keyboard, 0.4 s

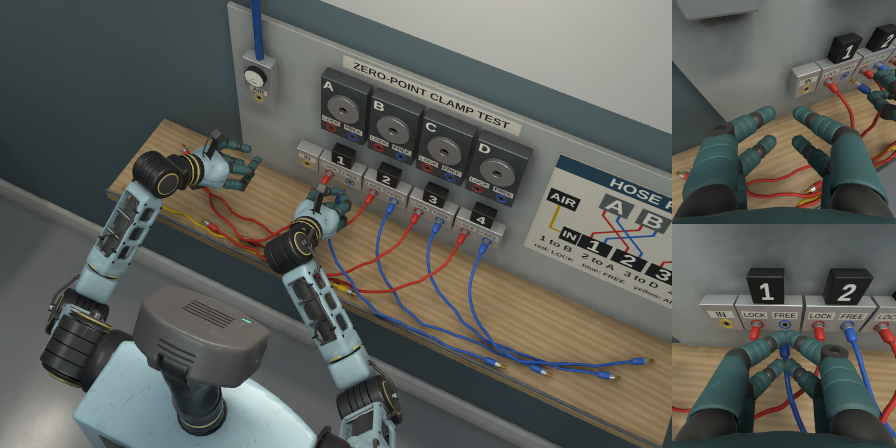R 28 1409 932, 37 47 80, 91 0 -42, 0, tips 19 -2 130, 19 7 132, -19 6 132, -19 -6 132. L -147 1385 1005, 67 53 52, 62 0 -79, 17, tips 19 17 131, 19 -16 131, -19 -16 131, -19 17 131. Base. Camera 1559, 2 85 53, 100 -2 0

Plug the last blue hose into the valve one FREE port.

R> f3 w1 e7 middle 0 0 2 L> x1
